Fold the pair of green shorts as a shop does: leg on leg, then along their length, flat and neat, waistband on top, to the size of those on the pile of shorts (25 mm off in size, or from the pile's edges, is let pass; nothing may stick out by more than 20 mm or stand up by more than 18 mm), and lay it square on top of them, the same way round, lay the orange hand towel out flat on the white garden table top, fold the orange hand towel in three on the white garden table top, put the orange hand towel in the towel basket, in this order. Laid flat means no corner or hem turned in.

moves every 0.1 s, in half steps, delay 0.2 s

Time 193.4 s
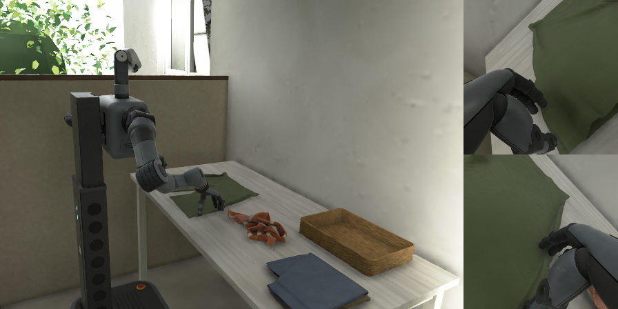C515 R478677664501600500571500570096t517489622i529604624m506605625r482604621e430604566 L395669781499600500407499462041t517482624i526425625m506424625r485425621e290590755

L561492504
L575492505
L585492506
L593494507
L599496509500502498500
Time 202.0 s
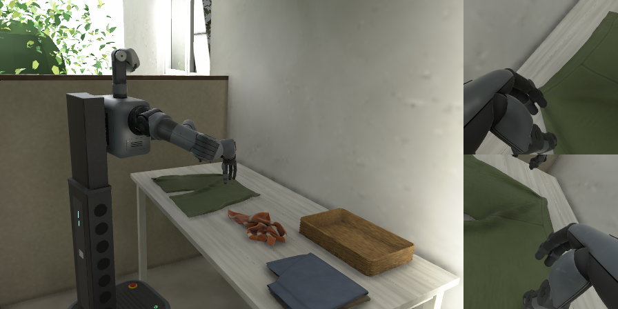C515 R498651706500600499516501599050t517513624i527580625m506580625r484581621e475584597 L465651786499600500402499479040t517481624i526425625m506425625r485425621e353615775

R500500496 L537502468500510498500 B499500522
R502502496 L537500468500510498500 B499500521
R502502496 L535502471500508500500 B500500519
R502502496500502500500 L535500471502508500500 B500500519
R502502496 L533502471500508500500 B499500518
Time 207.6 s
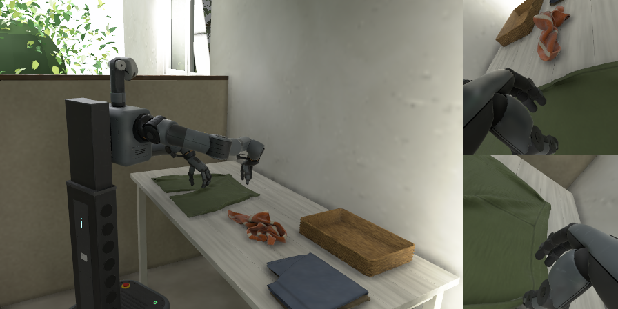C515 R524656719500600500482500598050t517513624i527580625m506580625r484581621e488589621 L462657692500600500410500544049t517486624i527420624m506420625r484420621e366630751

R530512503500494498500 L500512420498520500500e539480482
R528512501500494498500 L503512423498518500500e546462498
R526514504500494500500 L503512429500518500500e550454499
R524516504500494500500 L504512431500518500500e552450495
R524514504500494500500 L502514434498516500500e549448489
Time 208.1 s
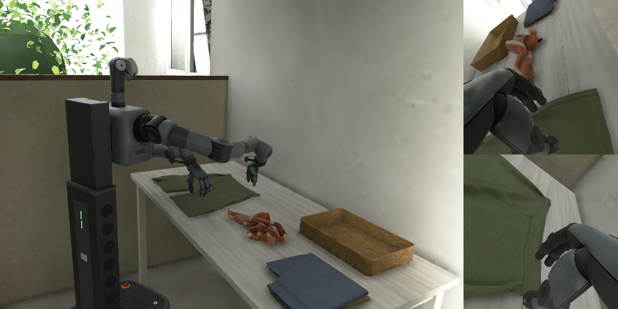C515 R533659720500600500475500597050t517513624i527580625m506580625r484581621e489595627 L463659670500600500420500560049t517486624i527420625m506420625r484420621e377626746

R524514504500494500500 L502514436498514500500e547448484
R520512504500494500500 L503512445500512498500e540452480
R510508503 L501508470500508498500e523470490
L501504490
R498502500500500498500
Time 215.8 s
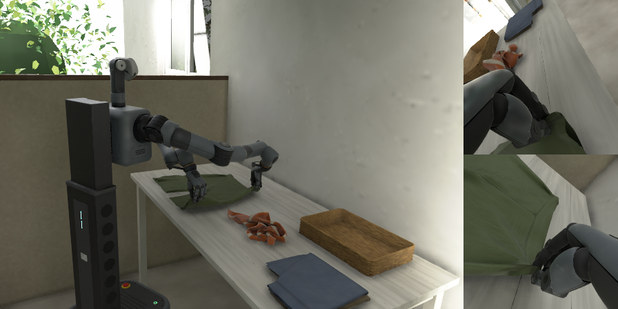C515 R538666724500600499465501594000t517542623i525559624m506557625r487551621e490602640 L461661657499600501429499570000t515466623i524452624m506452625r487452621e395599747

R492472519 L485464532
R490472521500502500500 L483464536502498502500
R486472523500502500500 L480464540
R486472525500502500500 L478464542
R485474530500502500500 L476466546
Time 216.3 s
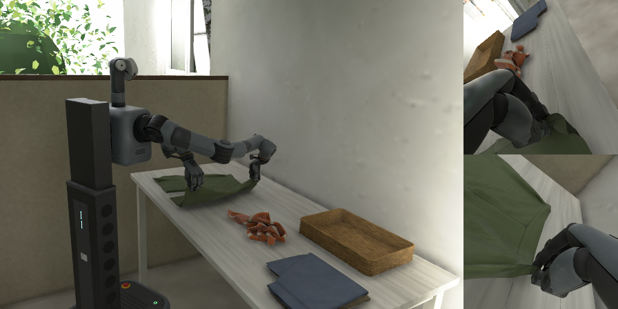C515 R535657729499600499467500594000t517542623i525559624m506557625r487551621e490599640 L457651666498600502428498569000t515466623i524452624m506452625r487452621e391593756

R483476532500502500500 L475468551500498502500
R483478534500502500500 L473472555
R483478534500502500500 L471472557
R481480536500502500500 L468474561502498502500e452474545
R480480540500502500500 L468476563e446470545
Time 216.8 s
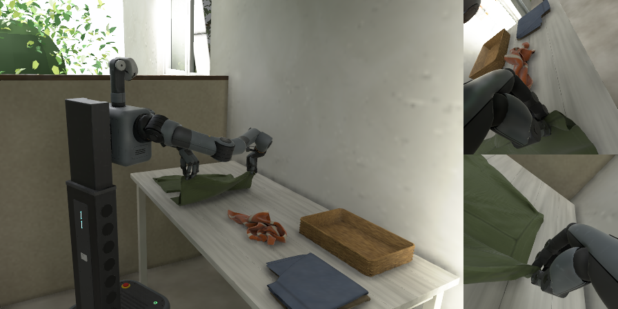C515 R531650737499600499469501595000t517542623i525559624m506557625r487551621e491597642 L450641680498600502427497568000t515466623i524452624m506452625r487452621e382588768

R478482542500504500500 L466478567
R478486542 L466482569
R480488542 L464486570500498502500
R478490544502502500500 L463488572
R478494544e500496526 L463492574502498502500
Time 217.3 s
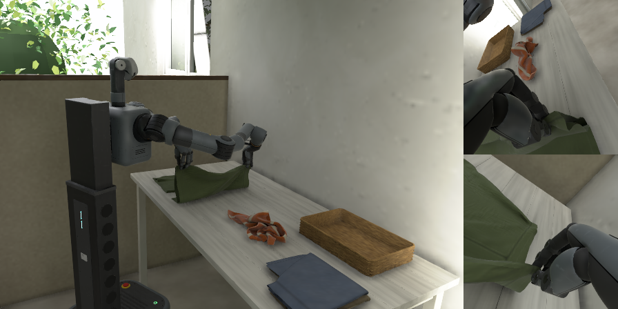C515 R525645748499600499471501596000t517542623i525559624m506557625r487551621e492597649 L441635698498600502426497567000t515466623i524452624m506452625r487452621e366581779

R476496544500502498500 L463496576
R483496534 L471498557
R491500515500502500500 L486500525
L498502504
R502502498
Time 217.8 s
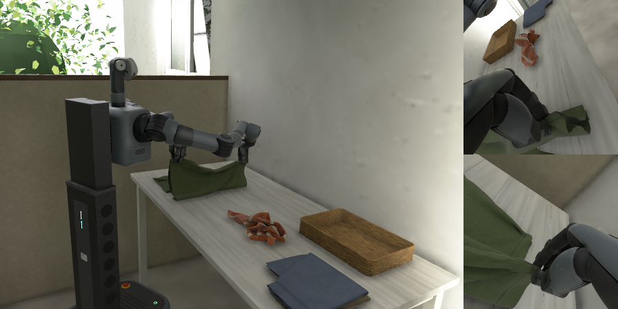C515 R519643759500600499472501596000t517542623i525558624m506556625r487551621e491597656 L431633716497600503425496566000t515466623i524452624m506452625r487452621e346577786

hold
hold
hold
L498502500
R500502500
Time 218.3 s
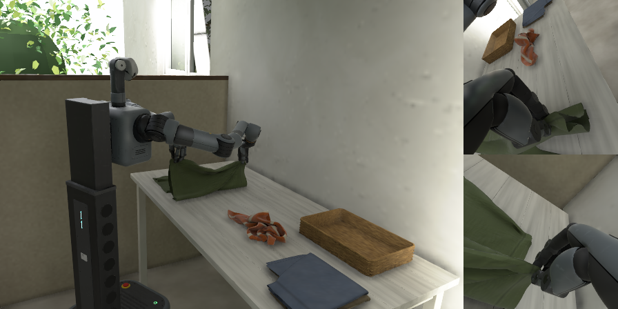C515 R519643759500600499473501596000t517542623i525558624m506556625r487551621e491597657 L431633716496600503425495566000t515466623i524452624m506452625r487452621e345577786

hold
hold
hold
hold
hold
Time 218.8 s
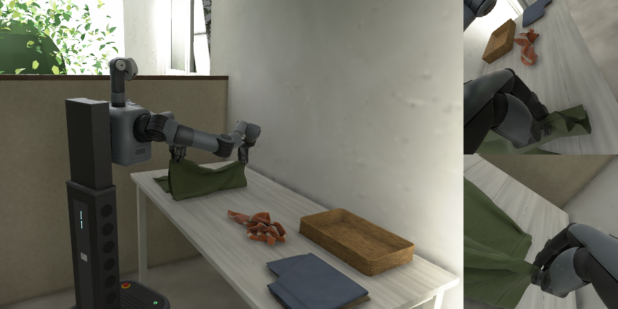C515 R519643759500600499473501596000t517542623i525558624m506556625r487551621e491597657 L431633716496600503425495566000t515466623i524452624m506452625r487452621e345577786

hold
R490502519 L483502532500498500500
R480502540500502500500 L468504565e430482509
R472504549 L461506578500498500500
R474506547500502500500 L459510576
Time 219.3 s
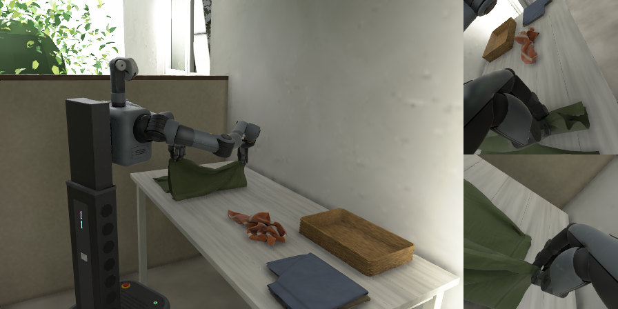C515 R518643762499600499473501596000t517542623i525558624m506556625r487551621e491597658 L429633720496600503425495566000t515466623i524452624m506452625r487452621e342577787

R478512542502502500500 L463514572500498502500
R482512542502504498500 L466516569
R480514540 L470520565502498502500
R480516540500502500500 L468522563
R479520538500502500500 L468524563
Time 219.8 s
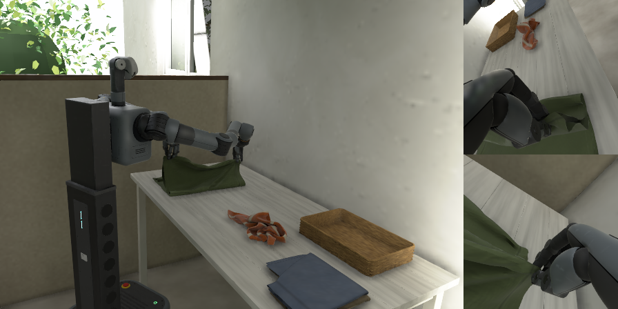C515 R512645774500600499476501597000t517542623i525558624m506556625r487551621e489598668 L419636741496600503424495564000t515466623i524452624m506452625r487452621e322573786

R481520536 L472526561
R485524532500502500500 L473530555502498502500
R485524530502504500500 L475532553
R485524528 L476532546500498502500
R487526527 L478534544
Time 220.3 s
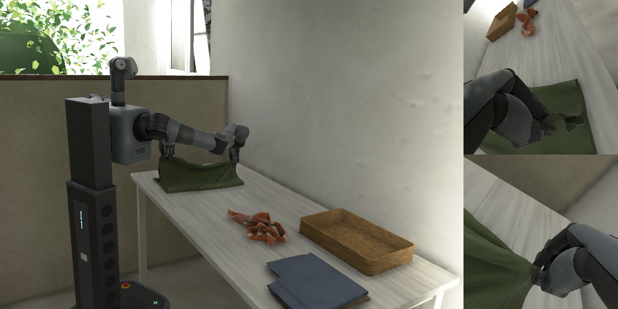C515 R507651784499600499477501597000t517542623i525558624m506556625r487551621e484600678 L410643757495600504423493564000t515466623i524452624m506452625r487452621e310573784

R488526525500502498500 L480536540
R488528523 L479536538502498502500
R490528519500502500500 L483534534
R492526517 L485534530e498502498
R493528515500502500500 L488536525500498500500
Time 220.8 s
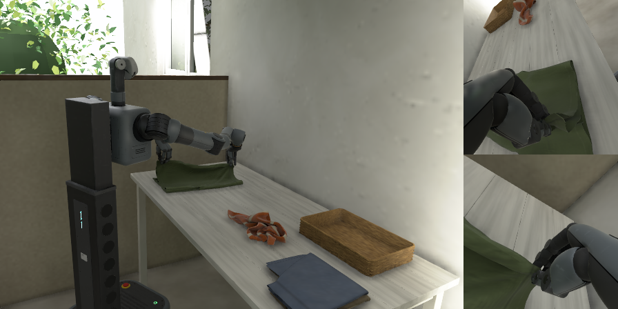C515 R503658791500600499479501598000t517542623i525558624m506556625r487551621e480602685 L404652769494600505422492562000t515466623i524452624m506452625r487452621e306575782

R493528513 L490536523
R493526513502502500500 L490536519
R493526511 L491534515502498500500
R495526507500502500500 L493532513
R498524504 L493530513
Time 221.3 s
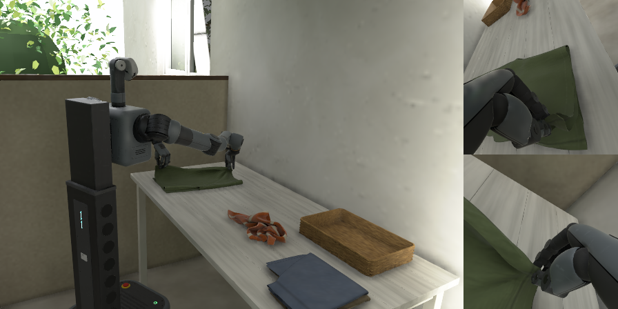C515 R501665795499600500481500598000t517542623i525558624m506556625r487551621e476604690 L401662775494600504422492562000t515466623i524452624m506452625r487452621e306578782

R499522506 L495530509
R496522504 L497528506500500502500
L498516502
R500506500 L498506500
hold
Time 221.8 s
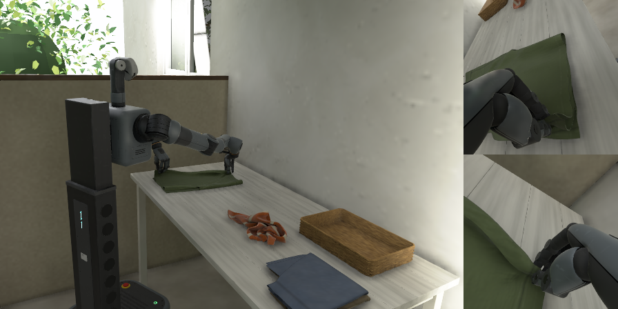C515 R500671797499600499482501598000t517542623i525558624m506556625r487551621e472606694 L400669778493600505421491561000t515466623i524452624m506452625r487452621e306582782

L500500500
hold
hold
R502502500
L502500500
hold
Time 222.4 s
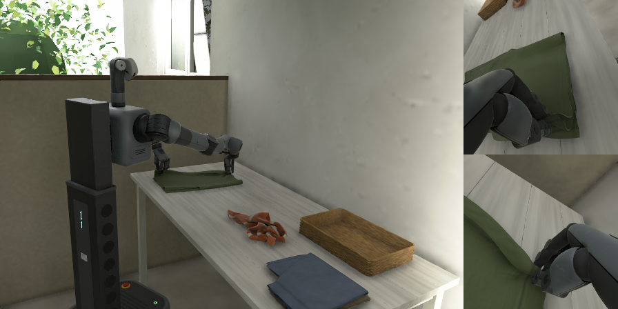C515 R500671797499600499482500598000t517542623i525558624m506556625r487551621e472606694 L400670778493600505421491561000t515466623i524452624m506452625r487452621e307582782

L500502500
hold
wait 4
R500506498502502500500 L500508498502500500500
R500510498504502500500 L502514496502500502500
R500512498504502500500 L502518496502500504500
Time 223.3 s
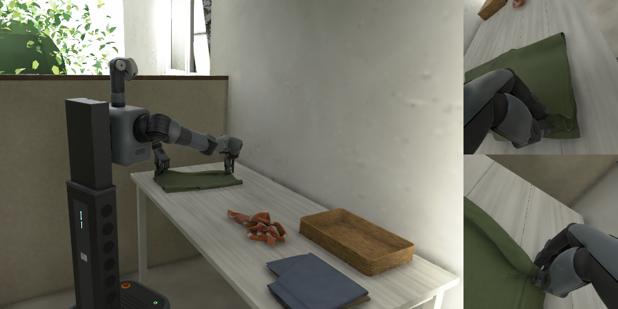C515 R500671797499600500482500598000t517542623i525558624m506556625r487551621e472606694 L400670778493600505421491561000t515466623i524452624m506452625r487452621e307582782

R500512498506502501500 L502518498504500504500
R500514498506502501500 L502518496504500504500
R498512498 L502516496
R498508498502500500500 L500510498502502502500
hold
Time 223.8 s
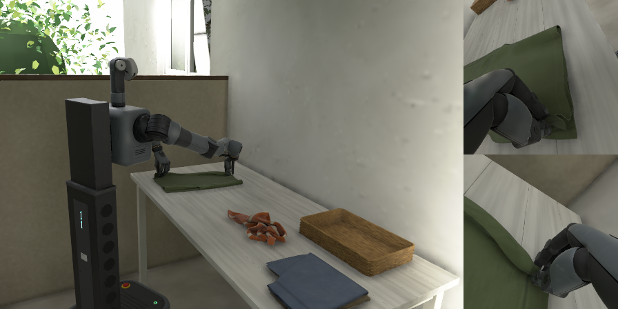C515 R500674797499600504484496599000t517542623i525558624m506557625r487551621e472608691 L400674777490599508422487561000t515466623i524452624m506452625r487452621e309584783

L500502500500500500500
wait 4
Ri498481492 Lt507462482m500511493
Rt503520490i499490496m500495497r499507501 Lt505474490i499509496m500501497r499492501
Rt501493499i501508500m500511499r498517501 Lt502500499i501485503m500485501r498481501
Rt500474501i502520501m500518499r498526500 Lt501520501i503469502m500470500r497471500
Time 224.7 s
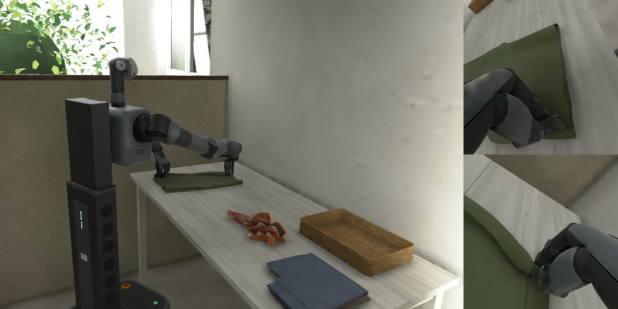C515 R500674796499600505484495599000t517542623i525558624m506557625r487551621e473609691 L400675777489599509422486561000t515466624i524452624m506452625r487452621e309584783

Rt500469502i502522501m500518500r498520499 Lt501526500i503472500m500472500r498478500
Rt500475501i502517500m500520500r499510499 Lt500522500m500482499r499489499
R500502500t500488500i501506500m500511500r499506499 Lt500509499i501492498m500493499r499493499
Rt500497499m500504500 Lt500501500m500498500
Ri500499500
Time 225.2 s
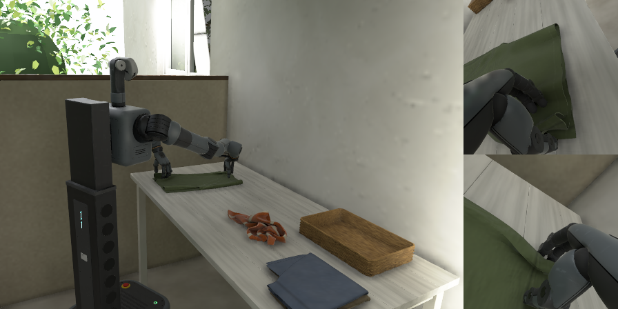C515 R500675796499600505484495599050t517514624i527581625m506579624r485577621e473609691 L400675777489599509422486561048t516487623i526423625m506421624r485424622e309584783

Rt500501500i500499500
Ri500499500
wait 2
R498502504502502500500 L496502500
R497500508504504500500 L490502501
R497500508504504502500 L486502501
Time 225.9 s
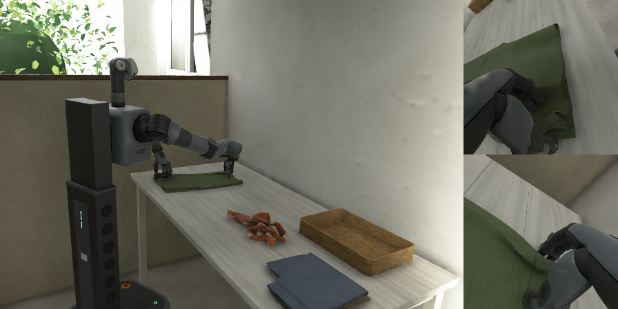C515 R500674796499600505484495599051t517513623i527580625m506581624r484580621e473609691 L400675777489599509422486561050t516487624i527420624m506420625r484420621e309584783

R497500508504504502500 L484502503
R497500510504504500500 L484502505
R495500511504504500500e502498500 L486502505
R495500513506504499500 L486502505
R497500512506506501500 L487502507
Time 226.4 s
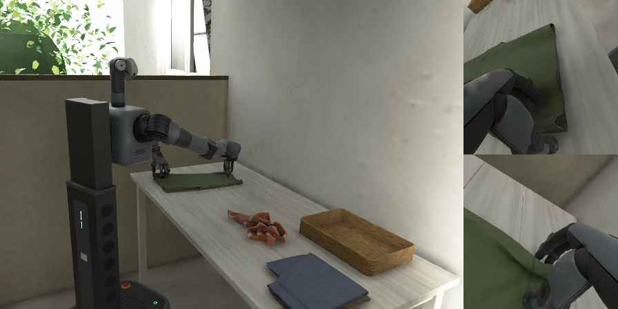C515 R499674799499600509488491599051t517513623i527580625m506581624r484580621e472610691 L396675778489599509422486561050t516487624i527420624m506420625r484420621e306583782

R495502511506506501500 L487502511
R495500511506504499500 L489502511
R495500511506504499500 L489502511
R493502511506504501500 L487502513
R495502511506504499500 L487502513
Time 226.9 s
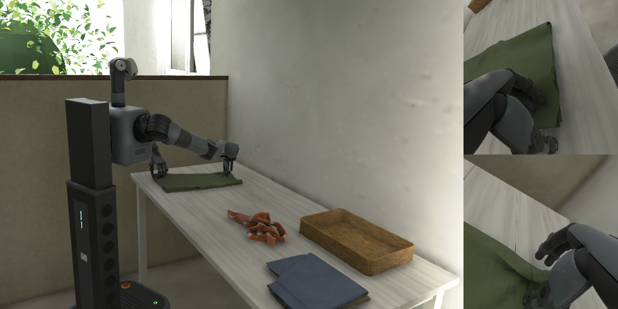C515 R498673803499599514493486599051t517513623i527580625m506581624r484580621e472610691 L393675780489599509422486561050t516487624i527420624m506420625r484419621e304582781

R495500511506504499500 L489504511r500501500e500494500
R493500511506502501500 L491504511e498490500
R495502509506502501500 L491502511
R497502508506504499500 L491502511
R495500509504504500500 L491504509
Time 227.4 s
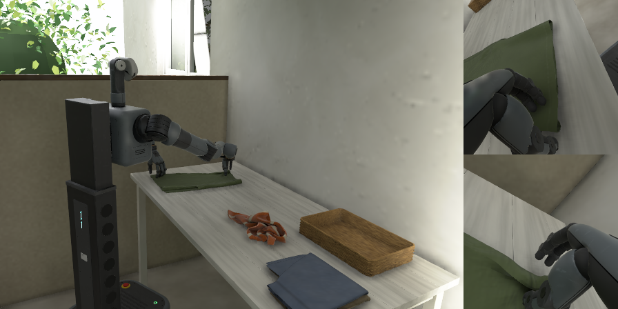C515 R496673806499598520496480598051t517513623i527580625m506581624r484580621e471612690 L390675784489599509422486561050t516487624i527420624m506419625r484419621e303581781

L495502507
Rt500501500 Lm500502500
hold
hold
R500482500t499501500 L500478500
R500462500 L500452500
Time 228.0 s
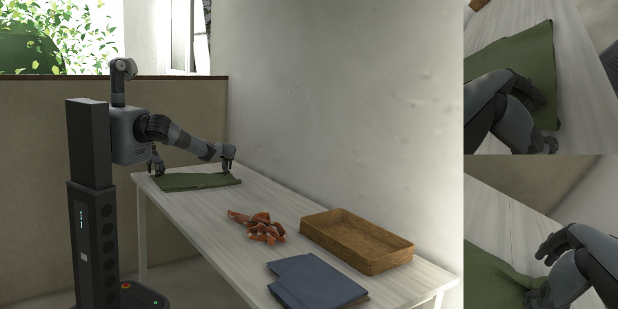C515 R496673807499598522498478598051t517513623i527580625m506581624r484580621e470613690 L388675785489599509422486561050t516487624i527420624m506420625r484420621e302580780

R500454498t500501500 L500446500500496500500
R500456496 L500452500500490498500m500499500
R501462494500504500500 L504460504498482496500
R501466492498508500500t500499500 L509464507497474494500
R500470480498510500500 L513466513497472494500
